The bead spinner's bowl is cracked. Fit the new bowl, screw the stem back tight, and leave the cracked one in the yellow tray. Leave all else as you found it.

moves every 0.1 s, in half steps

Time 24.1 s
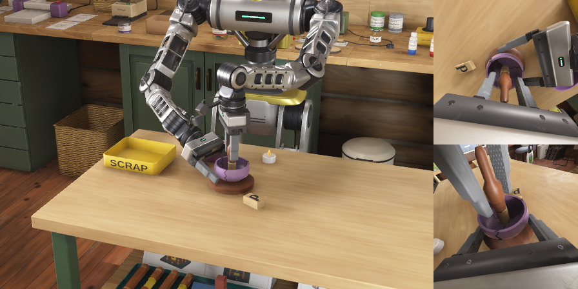C524 R509697644568543440434500425091e453670746 L510683644500600500479500598044e563641691

L501502498500616500500
L499500498500620500500
L499500498500620500500
L501502498500620500500
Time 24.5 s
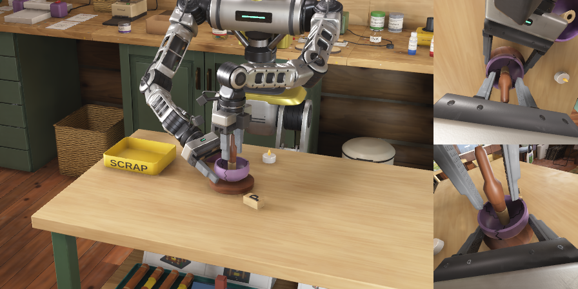C524 R509697644568543440434500425091e453670746 L510683643500600500570500571044e565639689

L501502498500622500500
L499502498500622500500e503496497
L499502498500620500500
L499502498502620499500
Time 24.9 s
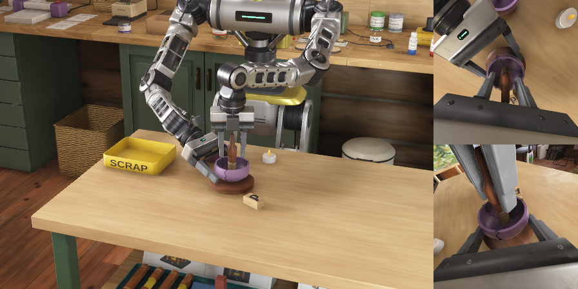C524 R509697644568543440434500425091e453670746 L510684643500600500599500489044e566637689

L501502498502620499500
L499502498500622500500
L499502498500622500500
L500500500500620500500
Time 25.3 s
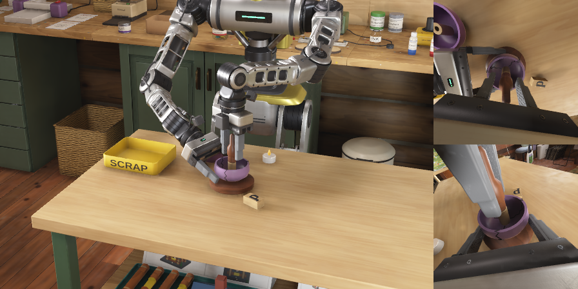C524 R509697644568543440434500425091e453670746 L510684643500600500553500415044e567635688

L499500498500620500500
L499502498502620499500e498498501
L499504498502620499500
L500504500502622499500
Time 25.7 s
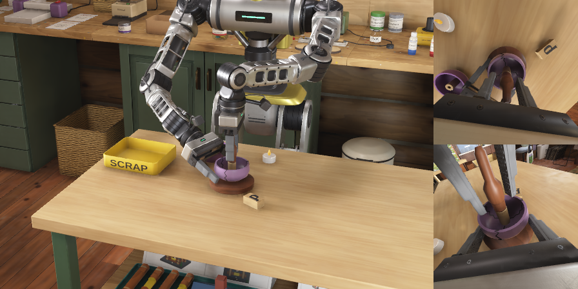C524 R509697644568543440434500425091e453670746 L510684643500600500467500406044e567634687

L501500498500622500500
L499500498500620500500
L499502498502620499500
L499502498502612499460
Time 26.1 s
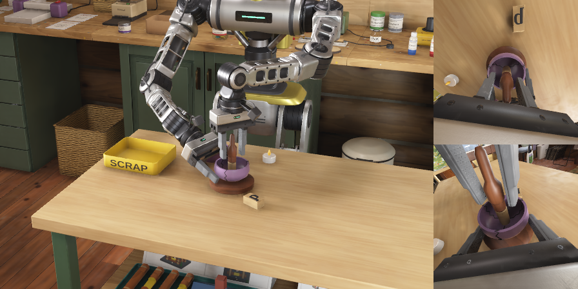C524 R509697644568543440434500425091e453670746 L510684643500600500406500466044e568632687

L499502498500572500460
L499500498500526500460
L502502499502504499490
L502502499500492500490
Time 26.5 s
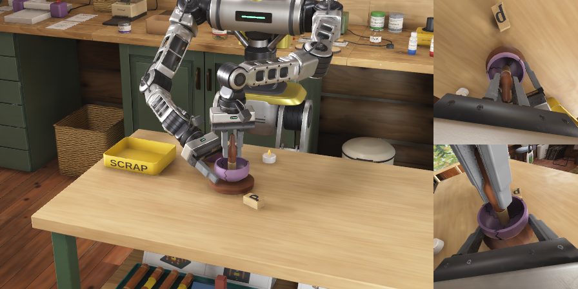C524 R509697644568543440434500425091e453670746 L510684643500600500401500487025e568631686

L502502499500450500490
L502502499500404500500
L502502499500382500500
L502502499500378500500e497514503
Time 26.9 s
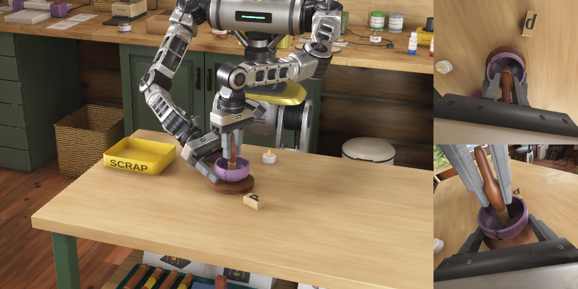C524 R509697644568543440434500425091e453670746 L510684643500600500423500436025e568632687

L502502499500376500500
L504502499500376500500
L504502499500376500500
L504502501500376500500
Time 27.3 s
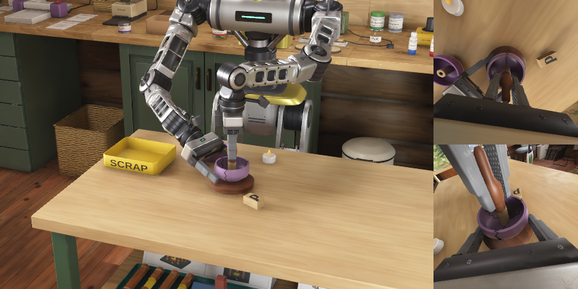C524 R509697644568543440434500425091e453670746 L510684643500600500514500401025e567634687

L504502501500376500500
L502502501500378500500
L502502501500378500500
L502502501500376500500e495516503
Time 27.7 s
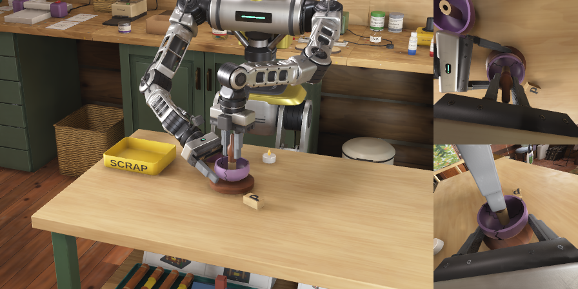C524 R509697644568543440434500425091e453670746 L510683643500600500580500440025e567635688

L502502501500376500500
L502502501500376500500
L501502502502378499500
L501502502502378499500
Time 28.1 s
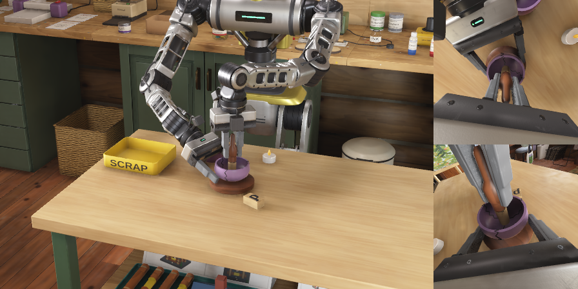C524 R509697644568543440434500425091e453670746 L510684643499600500593501536025e566637689

L501500502499376498500
L501500502499376498500
L499500502500378500500e492516508
L499500502500378500500
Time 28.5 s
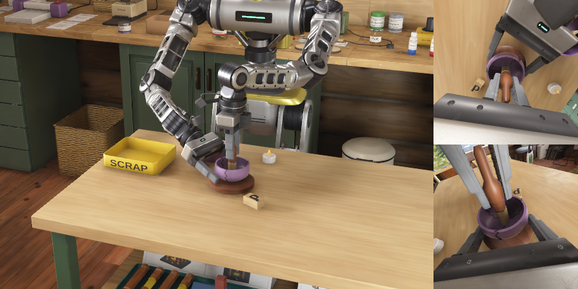C524 R509697644568543440434500425091e453670746 L510683643500600500530500595025e565640690

L499500502500378500500
L499500502500386500500
L498500501500426500500
hold
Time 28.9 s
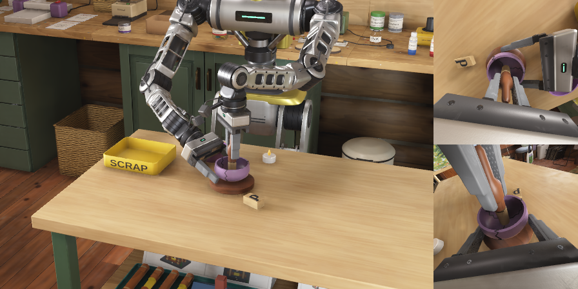C524 R509697644568543440434500425091e453670746 L510683643500600500465500594025e563641691

L498500501500494500500
hold
hold
L498500501500500500519
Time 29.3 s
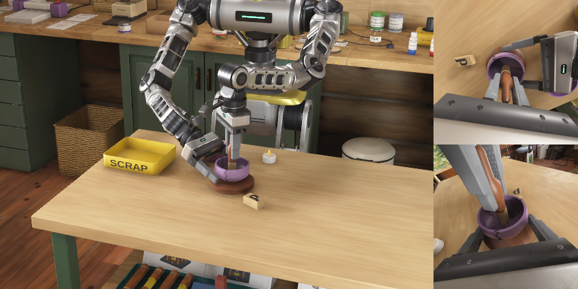C524 R509697644568543440434500425091e453670746 L510683643500600500465500594025e563642691

hold
hold
hold
L501502498500508500500
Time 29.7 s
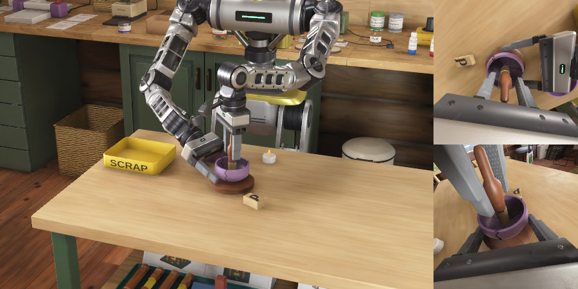C524 R509697644568543440434500425091e453670746 L510683644500600500465500594044e563642691

L501502498500550500500
L499502498502594499500
L499502498502616499500
L501502498500620500500
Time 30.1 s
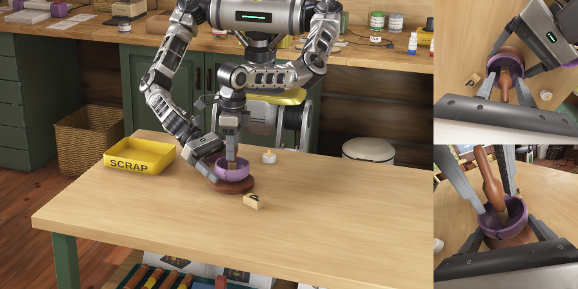C524 R509697644568543440434500425091e453670746 L510683643500600500533500594044e564640690

L499502498500620500500
L499502498500620500500e503496497
L499500498500620500500
L500502500502622499500
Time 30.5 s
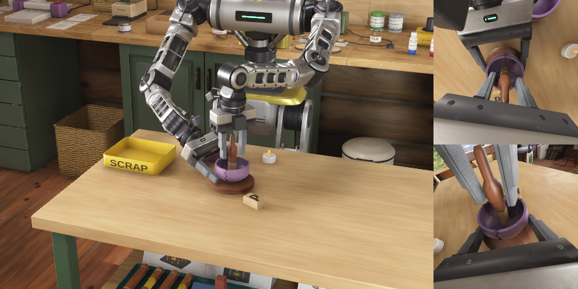C524 R509697644568543440434500425091e453670746 L510683643500600500594500533044e565638689

L499502498502622499500
L501502498500620500500
L501500498500620500500
L499500498500622500500
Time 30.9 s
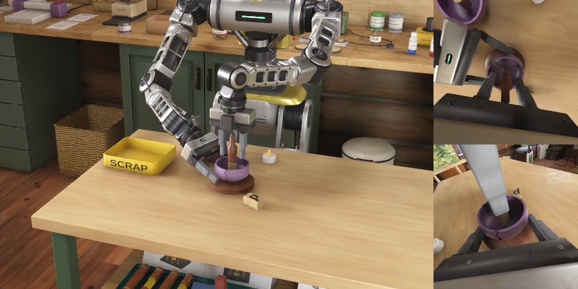C524 R509697644568543440434500425091e453670746 L510683643500600500585499447044e567636688

L499502498502620499500
L500502500502620499500
L500502500501622502500e505500497
L499502498501622502500
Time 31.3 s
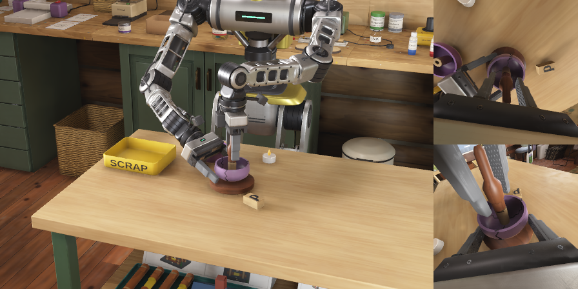C524 R509697644568543440434500425091e453670746 L511683644500600500511500401044e568634687

L499502498502620499500
L499502498500620500500
L500502500500620500500
L499502498500620500500
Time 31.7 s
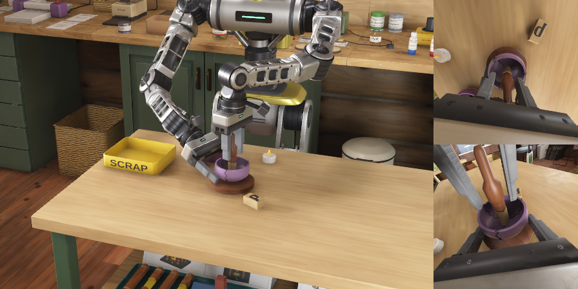C524 R509697644568543440434500425091e453670746 L511684644500600500429500429044e568633687

L499502498502622499500
L501502498502614499460
L499500498500570500460
L499500498500526500460
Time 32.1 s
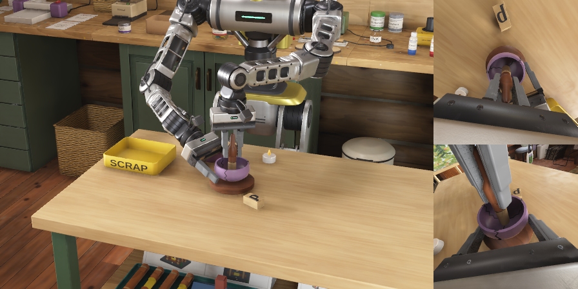C524 R509697644568543440434500425091e453670746 L510684643500600500401500486025e568631686

L502502499500504500490
L502502499500490500490
L502502499500448500490
L502500499500404500500e499512502
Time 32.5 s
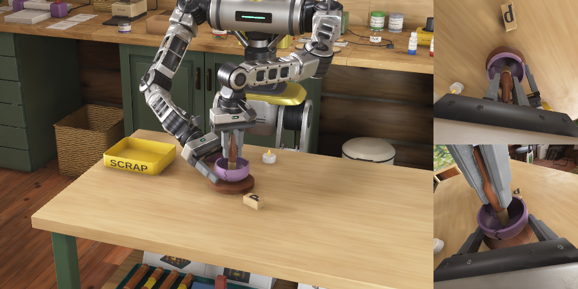C524 R509697644568543440434500425091e453670746 L510684643500600500407500464025e568631686

L502500499500382500500
L504500499500376500500
L504500499500376500500
L504500499500376500500
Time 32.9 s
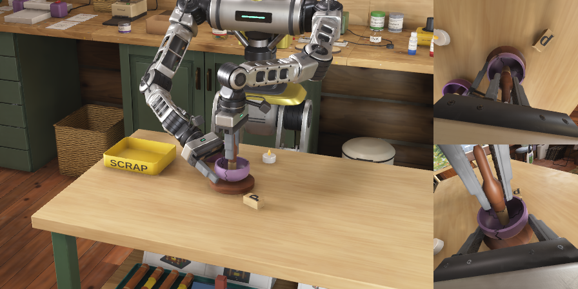C524 R509697644568543440434500425092e453670746 L510684643500600500469500405025e568633687

L502500501500376500500
L502500501500376500500
L502500501502376499500
L502500501502376499500e498516507
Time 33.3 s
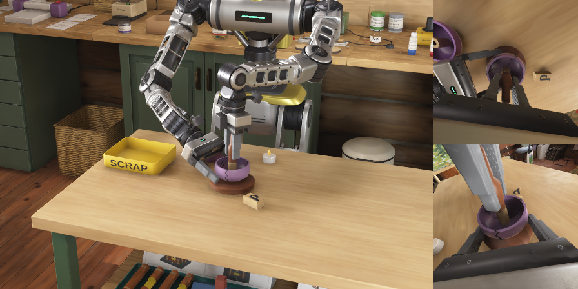C524 R509697644568543440434500425092e453670746 L510684643500600500556500417025e567634687

L503500503500378500500
L503500503500378500500
L501500504502376499500
L501502502502376499500
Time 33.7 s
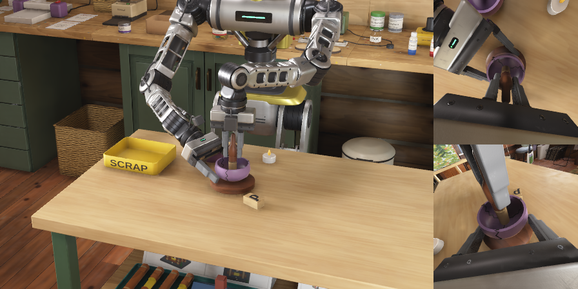C524 R509697644568543441434500425092e453670746 L511684643500600500600500492025e566637688

L499500504502376499500
L499500504500376500500
L499500504500378500500
L499500502500378500500
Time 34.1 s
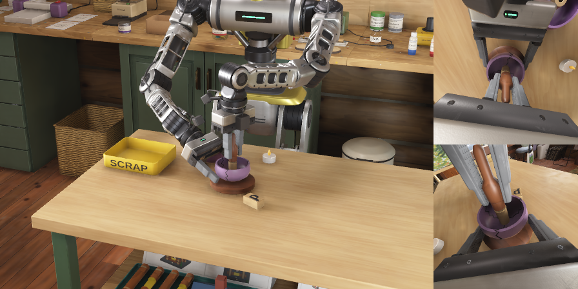C524 R509697644568543441434500425091e453670746 L511684643500600500576501565025e566638689

L499500502502376499500e488516509
L499500502500376500500
L497500503500376500500
L497500503500384500500
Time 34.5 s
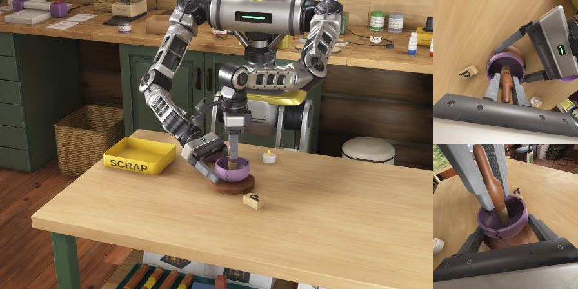C524 R509697644568543441434500425091e453670746 L511684643500600500486500599025e564641690

L496500501500426500500
hold
hold
hold
L498500501500498500519
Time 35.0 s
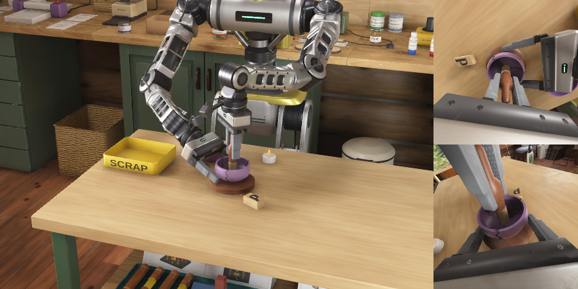C524 R509697644568543441434500425091e453670746 L511684643500600500465500594025e563642691

hold
hold
hold
L499502498500526500500
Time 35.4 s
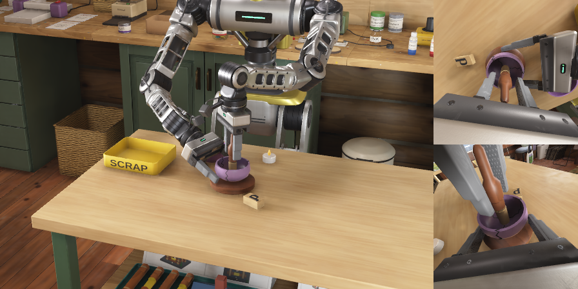C524 R509697644568543440434500425091e453670746 L511683643500600500465500594044e563642691

L499502498500574500500
L499502498500608500500
L499502498502620499500
L499502498502620499500
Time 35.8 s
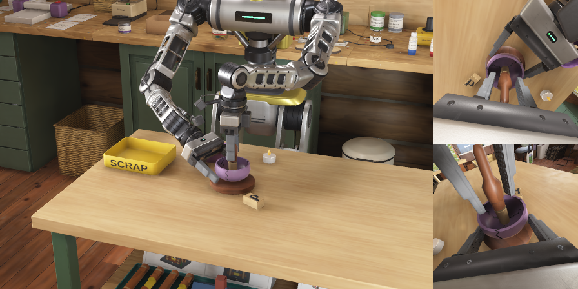C524 R509697644568543440434500425091e453670746 L511683643500600500533500594044e565640690

L499502498500620500500
L500500500500622500500
L499500498500622500500
L499502498500620500500e504496499
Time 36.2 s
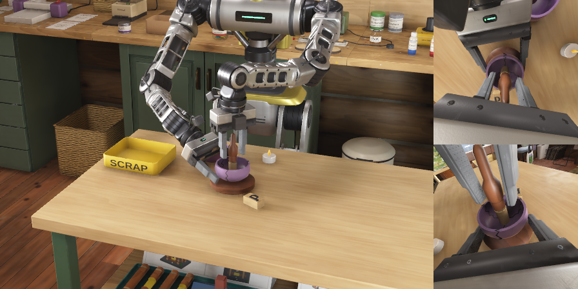C524 R509697644568543440434500425091e453670746 L510683644500600500594500533044e566637688

L499502498500620500500
L500502500500622500500
L499502498500620500500
L499502498502620499500
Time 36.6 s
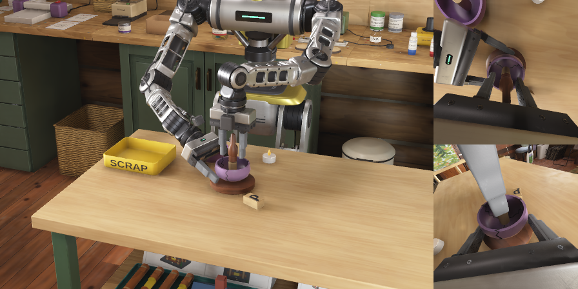C524 R509697644568543440434500425091e453670746 L510683644500600499585500447044e567636688

L501502498502620499500
L501502498500622500500
L499502498501622502500
L498502499502620499500e501498502
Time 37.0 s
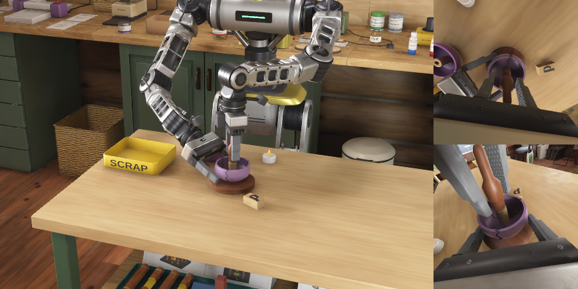C524 R509697644568543440434500425091e453670746 L511684644500600500511500401044e568634687

L499502498500620500500
L500502500500622500500
L501500498500622500500
L499500498502620499500
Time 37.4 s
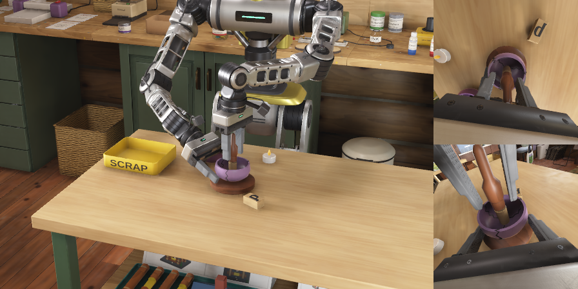C524 R509697644568543440434500425091e453670746 L511684644500600499429500430044e569633687

L499502498502620499500
L499502498500594500460
L499502498500546500460
L499502498500512500460
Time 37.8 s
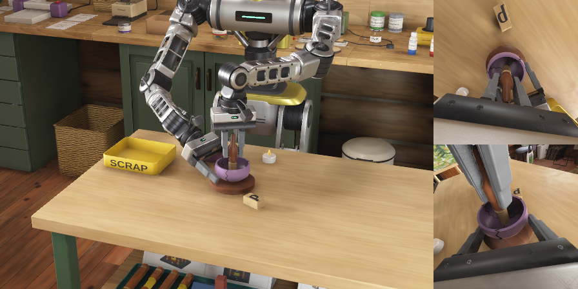C524 R509697644568543440434500425091e453670746 L511684644500600500401500487025e569631686

L499502498500500500490
L499502498500472500490
L499502498500424500490
L499502498500392500500
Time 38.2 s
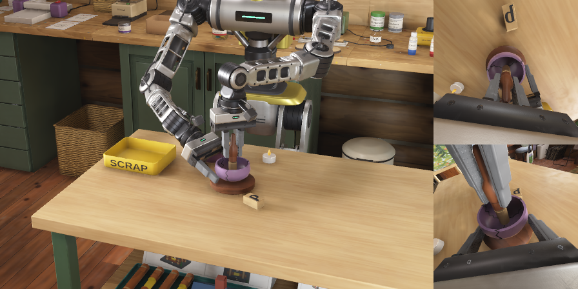C524 R509697644568543440434500425091e453670746 L510684643500600500407500463025e568631686

L501502498500382500500e497512503
L502502499500380500500
L502502499500378500500
L502502499500378500500
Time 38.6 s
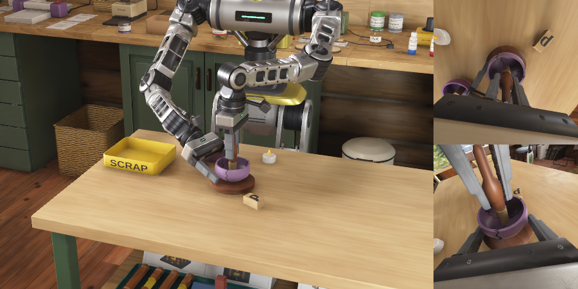C524 R509697644568543441434500425092e453670746 L510684643500600500470500405025e567633687

L502502501500378500500
L502502501500380500500
L502502501500380500500
L502502501500378500500e497518505
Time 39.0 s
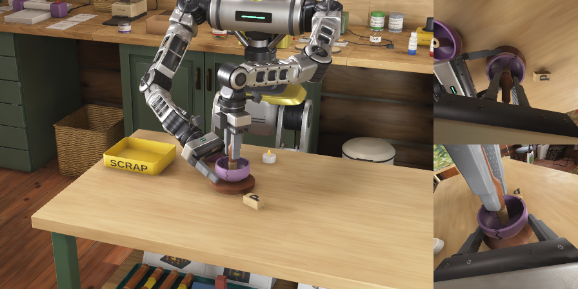C524 R509697644568543441434500425092e453670746 L510683643500600500547500412025e567634687

L501502504500378500500
L501502504502380499500
L501502504502380499500
L499502504502380499500
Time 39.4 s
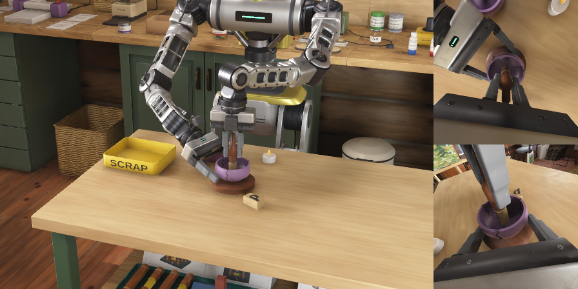C524 R509697644568543441434500425092e453670746 L511683643500600500600500493025e566637688

L499502504500380500500
L497502505500380500500
L497502505500380500500
L497502505502380499500
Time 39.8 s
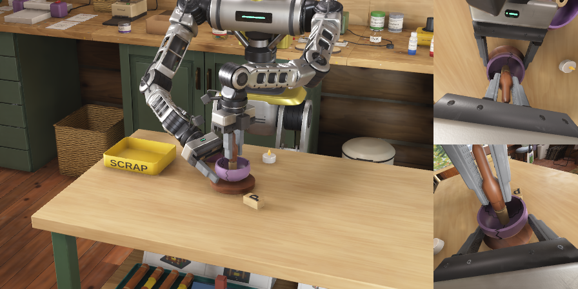C524 R509697644568543441434500425092e453670746 L511683643500600499567500574025e566639689

L497502503502380499500
L495502503500380500500e488516509
L495500503500380500500
L494500502500406500500
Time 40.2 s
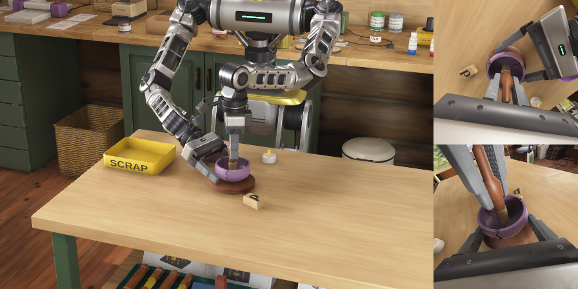C524 R509697644568543441434500425091e453670746 L511683643500600500484500599025e564641690

L494500502500454500500
L496500501500488500500
hold
hold
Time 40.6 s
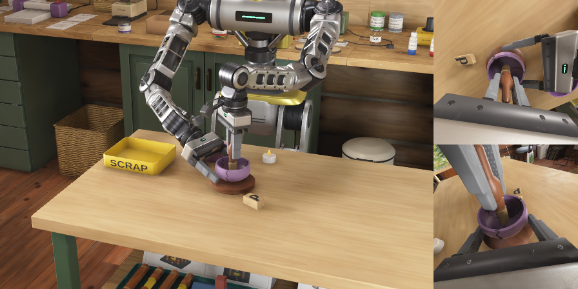C524 R509697644568543441434500425091e453670746 L511683643500600500464500593025e564642691

L494500502500502500519
hold
L496502499
hold
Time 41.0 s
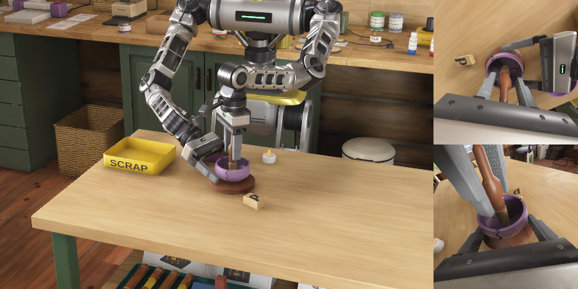C524 R509697644568543440434500425091e453670746 L510683644500600500464500593044e563642691

L501502498500528500500
L499500498500574500500
L499502498502608499500
L499502498502620499500
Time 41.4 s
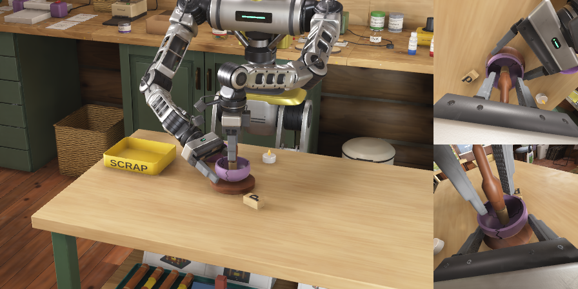C524 R509697644568543441434500425092e453670746 L511684644500600500522500598044e564640690

L499502498500620500500
L499502498500620500500
L499500498500622500500
L499500498500622500500e505494497
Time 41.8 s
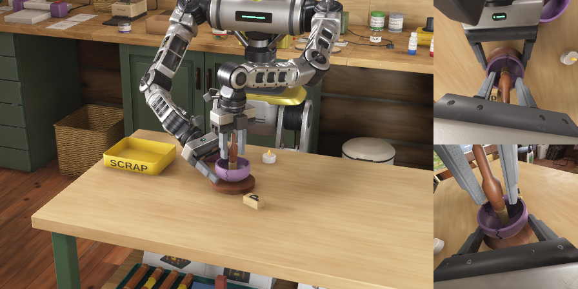C524 R509697644568543441434500425091e453670746 L511683643500600500590500544044e566638689

L500502500500620500500
L500504500502620499500
L501502498502622499500
L499500496500622500500
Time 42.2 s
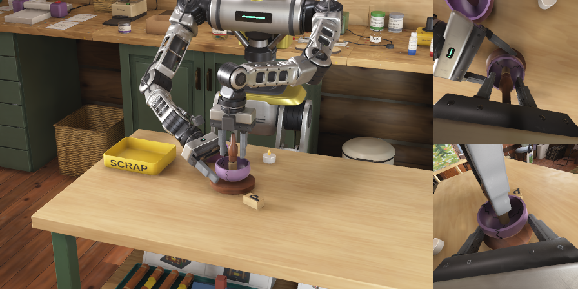C524 R509697644568543441434500425092e453670746 L511684644500600500594500467044e567636688

L499502498500620500500
L499502498500620500500
L499502498502620499500e500496500
L499502498502620499500
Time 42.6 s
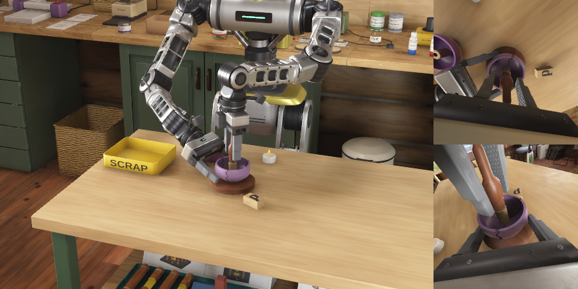C524 R509697644568543441434500425091e453670746 L511683644500600500522500403044e567634687

L500502500502622499500
L501502498501622502500
L499502498501620502500
L499502498500620500500
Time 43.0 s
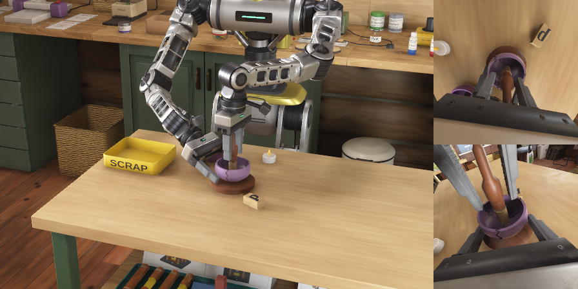C524 R509697644568543441434500425091e453670746 L511684644500600500447500415044e568633687

L499500498500622500500
L499502498502622499500
L499502498502594499460
L499502498500546500460
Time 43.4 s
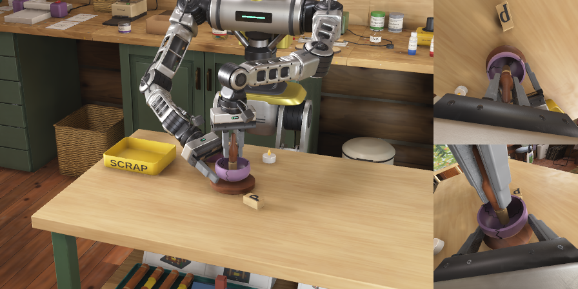C524 R509697644568543441434500425091e453670746 L511684644500600500401500486025e568631686

L499500498500512500475
hold
L499500498500472500500
L499500498500424500500e499510502
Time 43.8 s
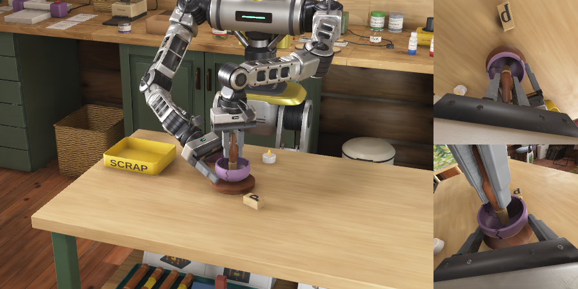C524 R509697644568543441434500425092e453670746 L511684644500600500404500473025e568631686

L499500498500392500500
L499498498500380500500
L499498498499378498500
L502498499499378498500
